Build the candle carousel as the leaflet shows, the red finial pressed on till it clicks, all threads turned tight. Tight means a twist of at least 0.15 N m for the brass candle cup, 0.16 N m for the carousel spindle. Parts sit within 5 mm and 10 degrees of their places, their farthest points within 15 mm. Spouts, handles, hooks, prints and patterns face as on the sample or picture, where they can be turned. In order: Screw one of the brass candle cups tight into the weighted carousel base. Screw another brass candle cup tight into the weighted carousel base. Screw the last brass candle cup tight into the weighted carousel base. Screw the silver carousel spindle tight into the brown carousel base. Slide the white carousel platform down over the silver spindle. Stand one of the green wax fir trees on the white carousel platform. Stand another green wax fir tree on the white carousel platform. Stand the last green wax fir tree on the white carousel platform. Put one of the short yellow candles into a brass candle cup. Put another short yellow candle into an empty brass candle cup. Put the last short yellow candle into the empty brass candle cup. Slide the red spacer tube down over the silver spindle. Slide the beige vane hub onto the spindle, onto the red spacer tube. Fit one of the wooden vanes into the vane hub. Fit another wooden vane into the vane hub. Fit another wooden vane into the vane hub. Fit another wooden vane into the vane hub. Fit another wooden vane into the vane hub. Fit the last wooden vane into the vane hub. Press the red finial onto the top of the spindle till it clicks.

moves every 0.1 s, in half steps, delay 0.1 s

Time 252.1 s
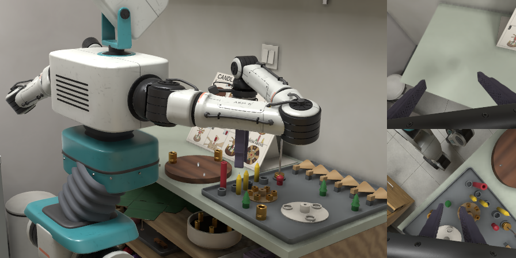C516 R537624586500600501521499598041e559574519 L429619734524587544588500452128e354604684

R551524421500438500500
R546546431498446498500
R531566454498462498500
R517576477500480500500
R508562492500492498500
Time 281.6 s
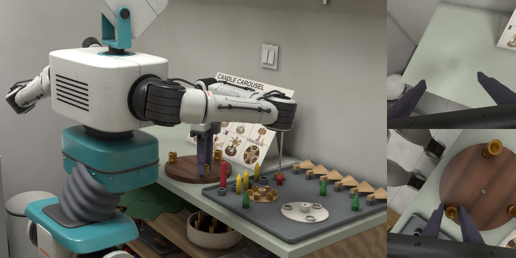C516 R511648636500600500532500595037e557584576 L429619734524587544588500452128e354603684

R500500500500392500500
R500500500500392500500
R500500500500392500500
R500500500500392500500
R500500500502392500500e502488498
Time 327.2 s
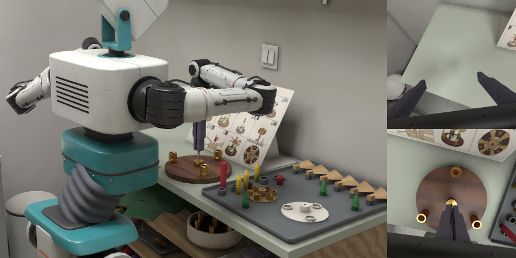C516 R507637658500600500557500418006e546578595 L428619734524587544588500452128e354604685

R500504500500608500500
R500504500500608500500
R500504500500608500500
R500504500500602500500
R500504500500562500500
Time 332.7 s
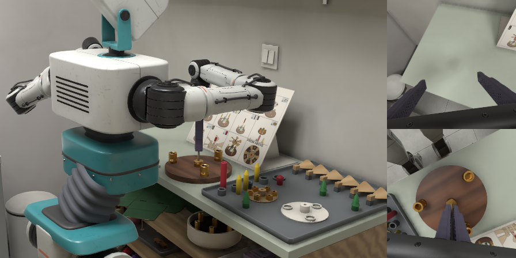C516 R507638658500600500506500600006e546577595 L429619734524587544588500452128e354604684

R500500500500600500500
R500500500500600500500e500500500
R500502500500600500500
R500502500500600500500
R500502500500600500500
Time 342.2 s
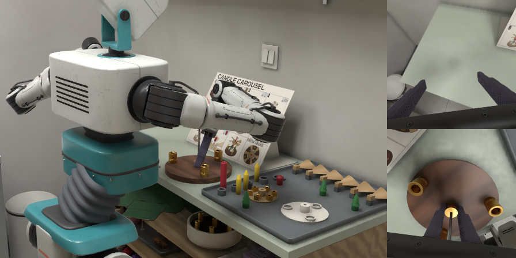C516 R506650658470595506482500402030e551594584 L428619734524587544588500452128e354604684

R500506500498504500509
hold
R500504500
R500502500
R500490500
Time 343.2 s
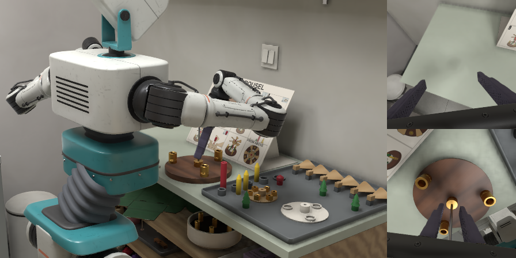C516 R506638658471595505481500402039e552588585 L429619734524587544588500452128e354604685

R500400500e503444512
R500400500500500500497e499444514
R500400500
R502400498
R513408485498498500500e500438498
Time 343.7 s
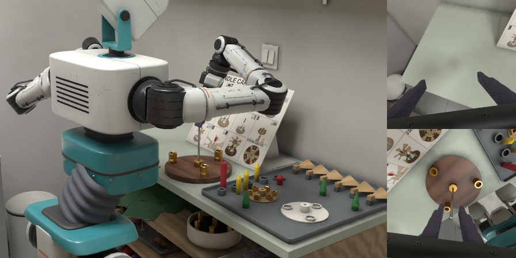C516 R507613658471595506481500402036e552576588 L429619734524587544588500452128e354604685

R528424470498496500500e511440477
R547466449500494500500e527464448
R560510434500492500500e538488426
R566532428500492500500e537508420
R566536428500492498500
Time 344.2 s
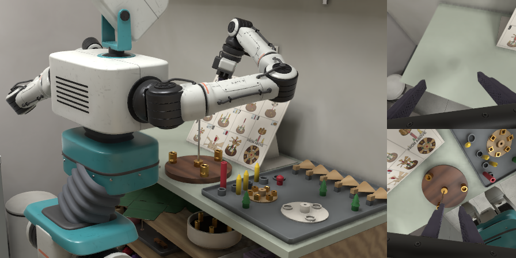C516 R520603643471596504486500401036e559565573 L429619734524587544588500452128e354604684

R566538430500492498500
R566536430498492498500
R566536428498492500500
R566536428498492500500
R566536430498492498500
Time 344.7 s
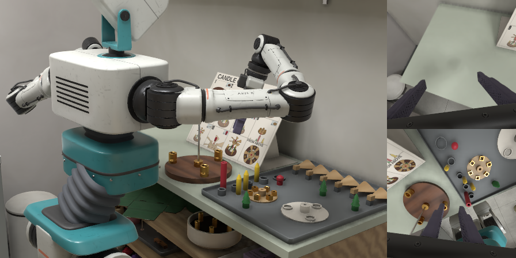C516 R538614623471596502494500400036e564573551 L429619734524587544588500452128e354604685

R566536430500492498500
R564536428500492498500
R566536428498492498500
R566536430498492498500e492502440
R566536430500492498500
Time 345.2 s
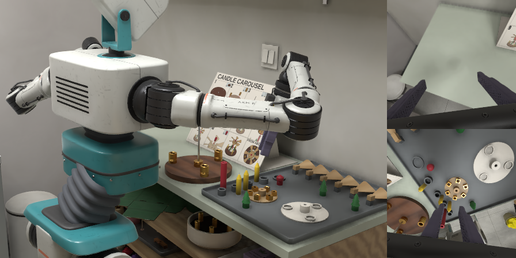C516 R555623606472596500501500400036e563577535 L429619734524587544588500452128e354604684

R566534430500492498500
R566536430500492498500
R564536430500492498500
R562538432500492498500
R555548443498494498500
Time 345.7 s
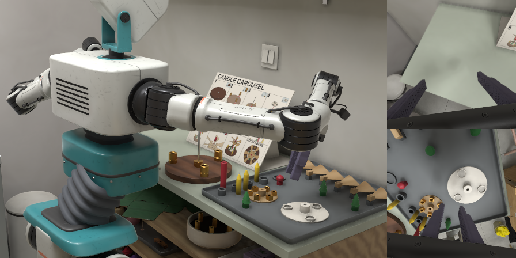C516 R573633586473596498509501400036e560578521 L429619734524587544588500452128e354604685

R540556458498496498500
R521548477
R508534492
R502518500
R500506502
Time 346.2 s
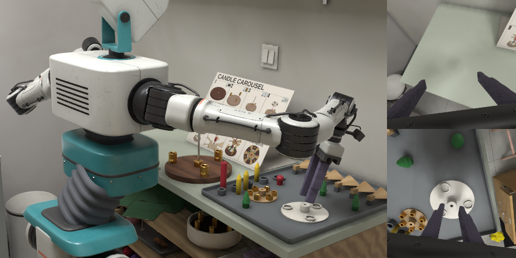C516 R580645578474596497511500401036e558581516 L429619734524587544588500452128e354604685

hold
hold
R498508500
R498516498
R500524498
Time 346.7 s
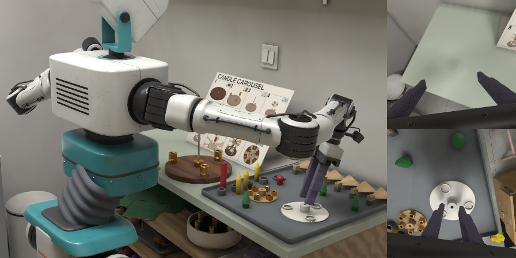C516 R580647578474597497511500401036e558582516 L429619734524587544588500452128e354604685

R500528500
R500524500
R500518500
hold
R500502500
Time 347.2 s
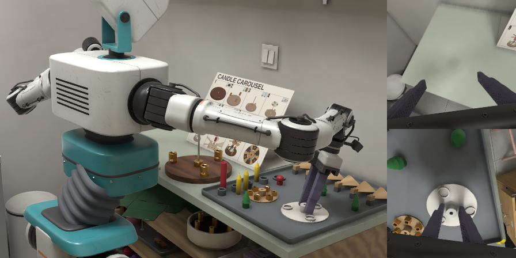C516 R580652578474597497511500401036e557583516 L429619734524587544588500452128e354604685

R500500500500498500494
hold
hold
hold
R500500500500500500494
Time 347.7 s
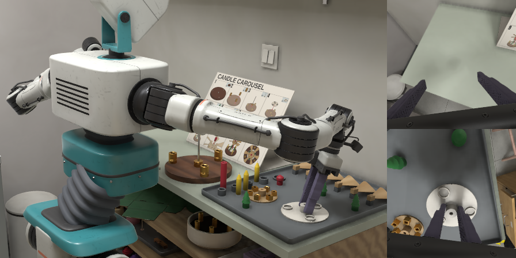C516 R580652578474597497512500401030e557584516 L429619734524587544588500452128e354604685

hold
R500500500500500500494
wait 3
R500486500
R500470502
R498452502
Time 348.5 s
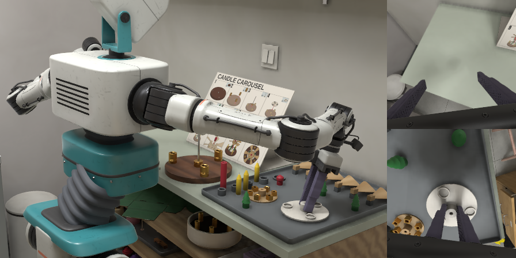C516 R580650578474597497512500401026e557583516 L429619734524587544588500452128e354604685

R496438504
R487422515500494500500
R476414528500488500500
R460422542500482500500
R447436555500478502500e517474545
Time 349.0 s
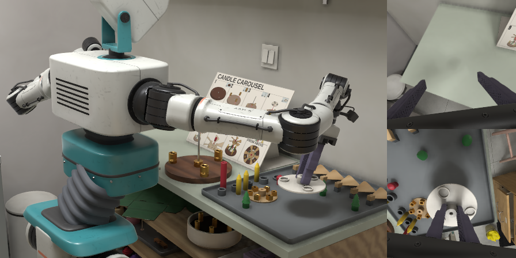C516 R574629584475597495520500402026e560578521 L429619734524587544588500452128e354604685

R440452564500474502500e515460551 Le500500500
R436464570500472500500e513458557
R432470572500470500500e512456565
R432472572500470502500e506450566
R434472570502472502500e502456572
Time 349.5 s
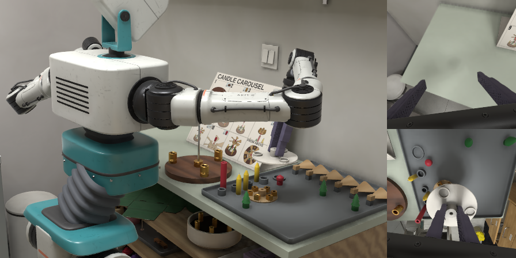C516 R558619601477597488544499410026e563569534 L429619734524586544588500452128e354604685

R436470570502472502500e497458578
R434468572502472502500e493462581
R434470572500472500500e485460585
R436470572500470500500e477456588
R436470572502470500500e471466588
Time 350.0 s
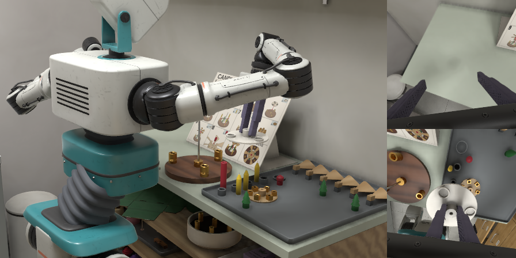C516 R538610623481596481569499428026e560554561 L429619734524587544588500452128e354604685

R434470572502472500500e463464584
R434470572500472500500e453458585
R434470572500472500500e449470585
R434472572502470502500e445480583
R436472572502470502500e431470580
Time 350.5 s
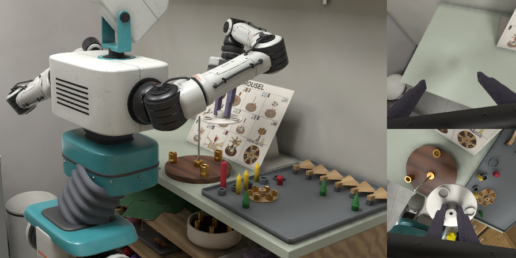C516 R520601643487596477587500450026e546546586 L429619734524587544588500452128e354604685

R438474570502472500500e424472575
R444490563502476498500e432494566
R453510551502480500500e447510555
R474526530500488500500e472516532
R493530510e496512508
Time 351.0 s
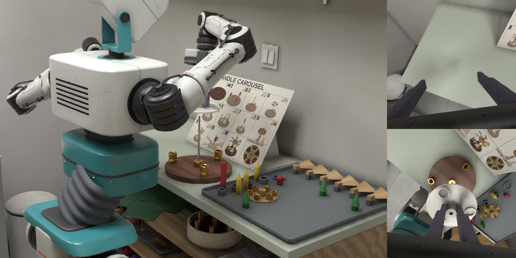C516 R506601658492596475595499469026e530544603 L428619734524587544588500452128e354604685

R500518500
R500506500502500502500
R500500500
hold
hold
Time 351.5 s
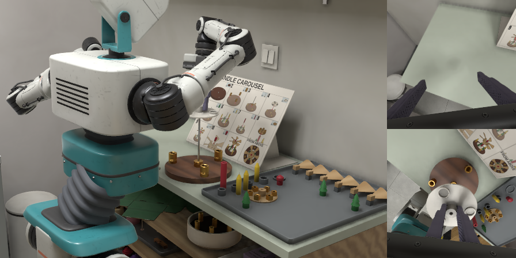C516 R506603658492597476595501469026e531545602 L429619734524587544588500452128e354604685

hold
R500508500498500498500
R500516500498498498500
R500522500
R502526500
R502540500
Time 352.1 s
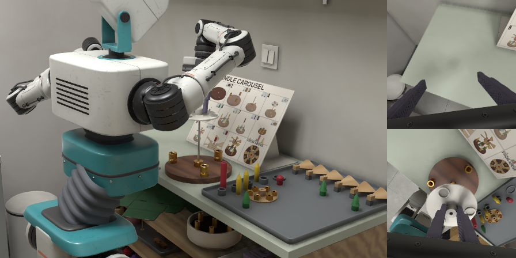C516 R506606658493596475595499470026e531547603 L428619734524587544588500452128e354604685

R500556500
R500566500
R500568500e510528501
R500568500e508526502
R500568500e506528504
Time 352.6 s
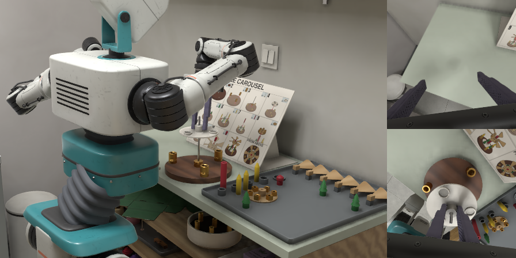C516 R506622658493596474595499470026e534554604 L429619734524587544588500452128e354604685

R500570500
R500568502
R500554500
R500540500
R500526500
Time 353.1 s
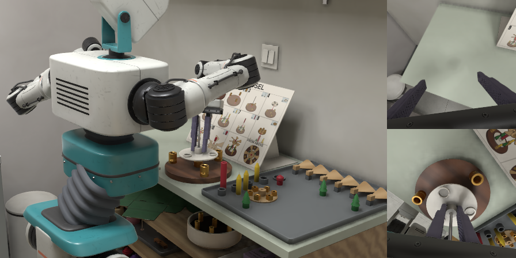C516 R507640658492596474595499470026e535563605 L429619734524587544588500452128e354604685

R500518500
hold
hold
hold
R500500500500500500510
R500500500500500500508
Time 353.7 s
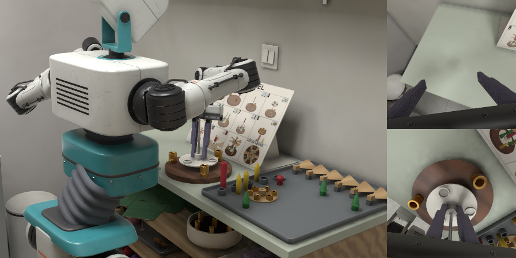C516 R507644658493596475595500470026e535565605 L429619734524587544588500452128e354604685

hold
hold
R500494500
R500482500
R500466500
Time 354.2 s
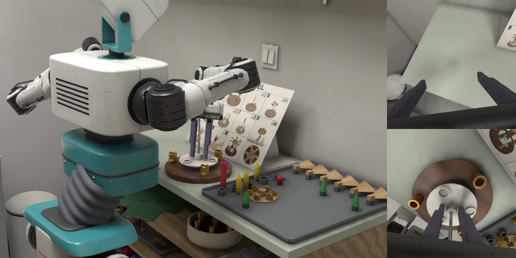C516 R507643658493596475595500470034e536565605 L429619734524587544588500452128e354604685

R500452500
R500436500e496460494
R500418500
R500406500
R500402500
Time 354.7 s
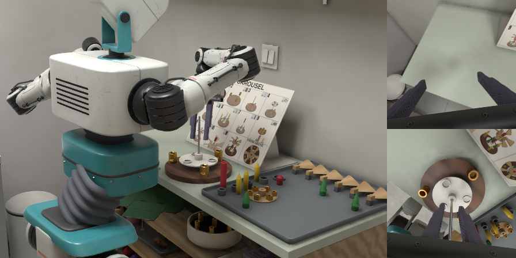C516 R507626658493597475595500470034e535557604 L429619734524587544588500452128e354604685

R502402496500500500500
R505404486e493450482
R516432463502500500500
R530478436506498498500
R537514420508498498504
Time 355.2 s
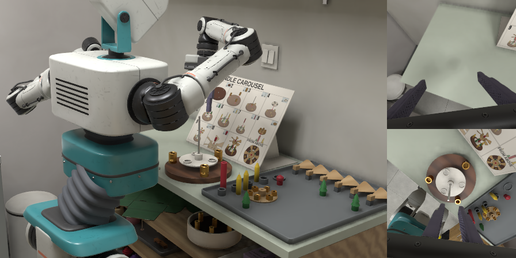C516 R509603652493597477595499470034e535544599 L428619734524587544588500452128e354604685

R539530416508498498500e569500410
R539538416508498498500e561506408
R537538416506498500500e553514409
R537538416506498500500e545518407
R539538418506498498500
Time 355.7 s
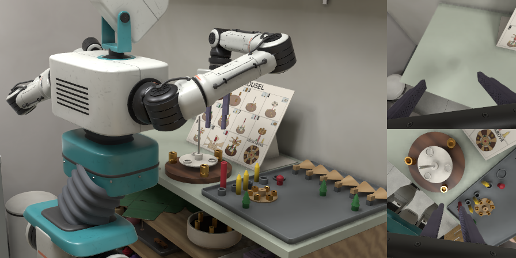C516 R520612629496599485596500472038e553545573 L429619734524587544588500452128e354605685

R539536418508498498500
R537538416508498498500
R537538416506498498500
R539536418506496498500
R539536418506498498500e497534384
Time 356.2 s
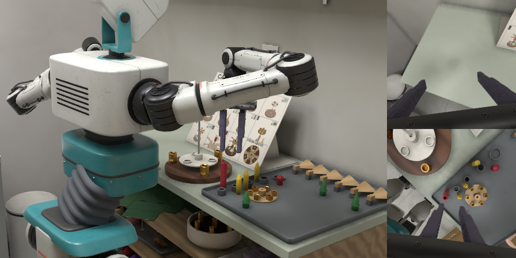C516 R532623603499600494597500475038e561555538 L429619734524587544588500452128e354605685

R539536416508498498500e483536381
R534542426506498498500e478538395
R526554440504498500500
R518554463
R507542484
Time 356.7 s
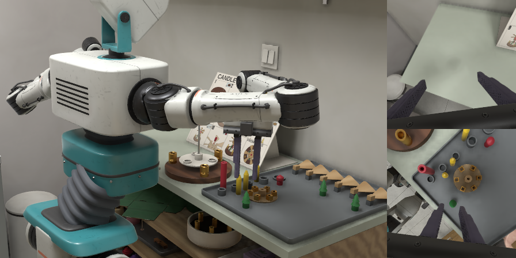C516 R540636585499600500597501476038e556566512 L429619734524587544588500452128e354604685

R502526496500500498500
hold
hold
hold
R500514502
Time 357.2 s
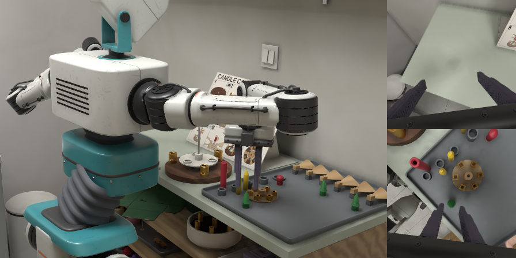C516 R540640585500600500597500476038e556567512 L429619734524587544588500452128e354604685

R502530502
R502544500
R500550500
R498542500
R500528500
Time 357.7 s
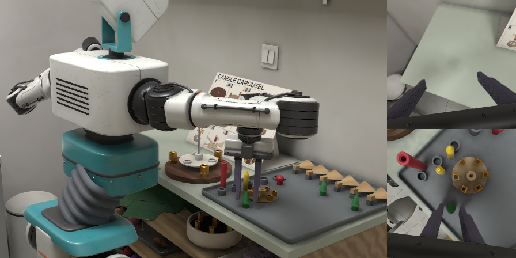C516 R540651585500600500597500476038e556570513 L429619734524587544588500452128e354604685

R500514500
R500504500
hold
R500498500500500500497
hold
hold
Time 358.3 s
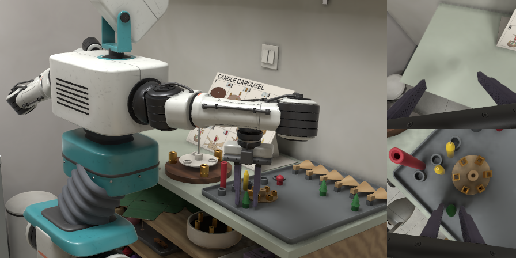C516 R540652585500600500597500476038e557571513 L429619734524587544588500452128e354604685

hold
R500500500500500500497
hold
R500500500500500500497
hold
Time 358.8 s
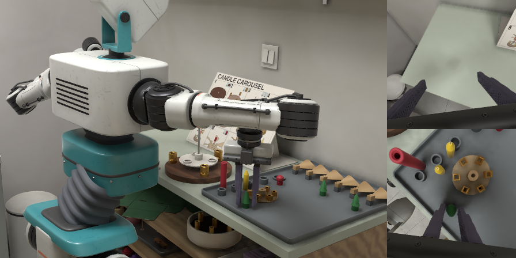C516 R540652585500600500597500476029e557571513 L429619734524587544588500452128e354604685

R500500500500500500497
hold
R500500500500500500497
hold
R500500500500500500497
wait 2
R500486500
R500470502
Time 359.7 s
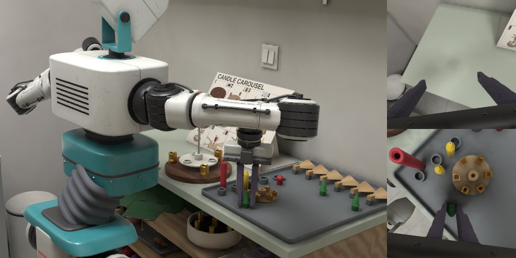C516 R540652585500600500597500476024e557571513 L429619734524587544588500452128e354604685

R498454504
R496440508
R489426525e508462528
R481420545
R474430566
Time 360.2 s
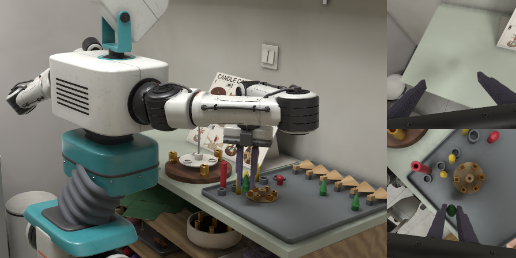C516 R539638588500600500597500476024e557566515 L429619734524587544588500452128e354604685

R467444578
R463452582
R463454586
R463454586e494458597
R465454586e486458593
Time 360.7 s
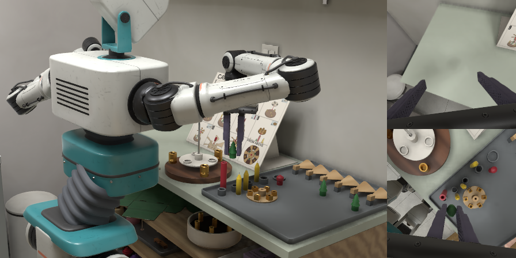C516 R529620611500600499597500476024e560551547 L429619734524587544588500452128e354604685

R465454584
R463454584
R463454584
R465454586
R465454586e455472579
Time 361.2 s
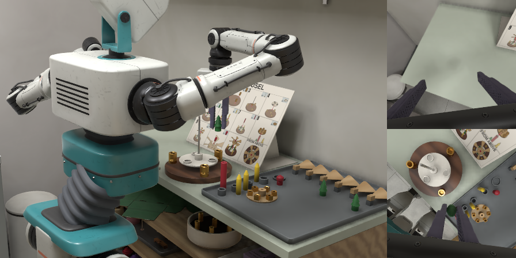C516 R519607635500600499597500476024e553543572 L429619734524587544588500452128e354604685

R463454586e448472575
R463462586
R463474588
R465506586
R469540578
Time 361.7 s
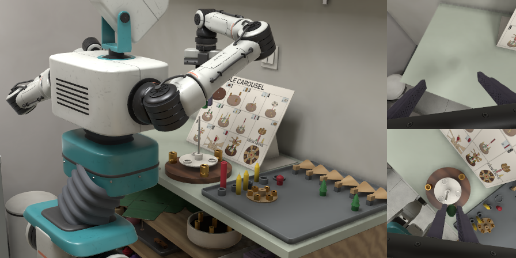C516 R508598659500600499597500476024e537540594 L429619734524587544588500452128e354604685

R479572553e477532543
R490594529e497538524
R497604512e511546513
R500606504e514546507
R500598500
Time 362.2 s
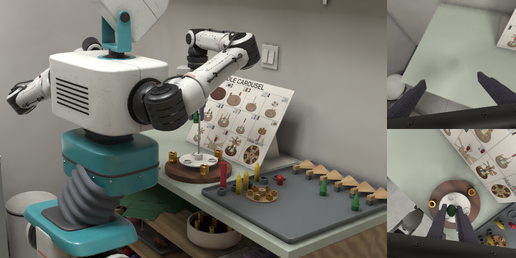C516 R504621670500600499597500476024e535552602 L429619734524587544588500452128e354604685

R500588500
R500566500
R500542500
R500518500
hold
